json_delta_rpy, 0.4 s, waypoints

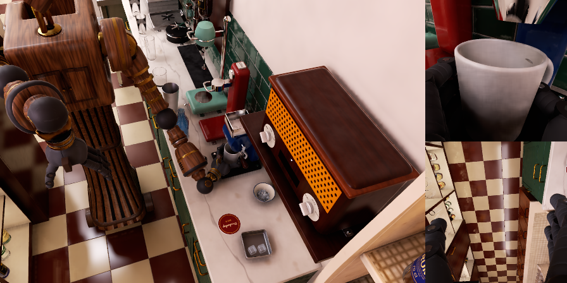R 665 36 563, 0 0 -100, 0 100 0, 126, tips 0 -75 145, 23 74 147, 0 74 147, -23 74 147. L 365 637 65, -60 80 -1, 80 60 1, 64, tips 0 43 144, 23 -39 146, 0 -38 147, -23 -38 147. Camera 1214 190 1297, -59 23 -77, 32 95 4

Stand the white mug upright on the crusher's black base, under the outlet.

{"right": {"position": {"x": 1.1, "y": 0.8, "z": -0.5}, "rotation": {"roll": -0.1, "pitch": 0.1, "yaw": 0.0}}, "left": {"position": {"x": 0.4, "y": 0.2, "z": -3.1}, "rotation": {"roll": -0.3, "pitch": 0.4, "yaw": -0.2}, "grip": 0.53, "thumb": {"thumb_x": 0.0, "thumb_y": 2.3, "thumb_z": 0.0}, "index": {"index_x": 0.0, "index_y": -2.4, "index_z": 0.1}, "middle": {"middle_x": 0.0, "middle_y": -2.3, "middle_z": 0.0}, "ring": {"ring_x": 0.0, "ring_y": -2.2, "ring_z": 0.0}}}
